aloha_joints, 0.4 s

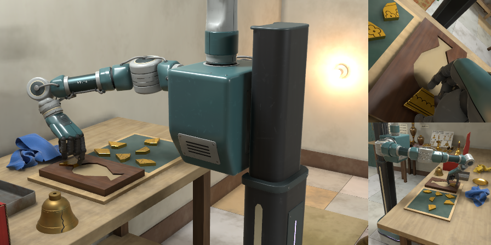R joints 88 -2 -101 40 -62 109 39, 560 41 52, 5 0 -100, -100 -7 -5, 30, tips 15 16 124, 15 77 125, 6 44 74, -10 40 66, -22 40 58. Torso joints 573. Base. Camera -559 895 571, 60 -75 -29, -78 -63 -1
[1.538, -0.041, -1.763, 0.690, -1.082, 1.895, 0.687, 0.31, 0.015, 0.016, 0.124, 0.015, 0.077, 0.125, 0.006, 0.044, 0.074, -0.010, 0.040, 0.066, -0.022, 0.040, 0.058, 0.573, 0.000, 0.000, 0.000]

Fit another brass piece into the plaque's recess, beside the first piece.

[1.595, 0.251, -1.708, 1.124, -0.991, 1.799, 1.010, 0.31, 0.015, 0.016, 0.124, 0.015, 0.077, 0.125, 0.006, 0.044, 0.074, -0.010, 0.040, 0.066, -0.021, 0.039, 0.060, 0.573, 0.000, 0.000, 0.000]
